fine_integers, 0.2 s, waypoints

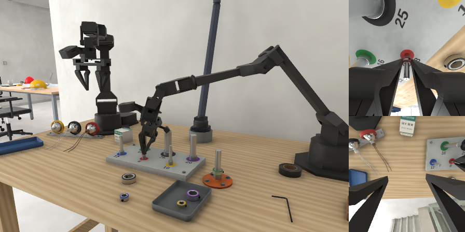R 308 -288 241, 1 -2 -100, 0 100 -2, 66. L 325 -64 51, 12 -27 -95, 91 43 0, 15. Camera 929 377 326, -86 -47 -22, -48 88 -1
30804,-28793,24058,39,31358,-242,6600,32452,-6399,5109,15424,24295,-2395,1515

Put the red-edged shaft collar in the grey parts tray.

30810,-28775,24032,35,31373,-257,6600,32450,-6393,8305,15424,24295,-2395,1015
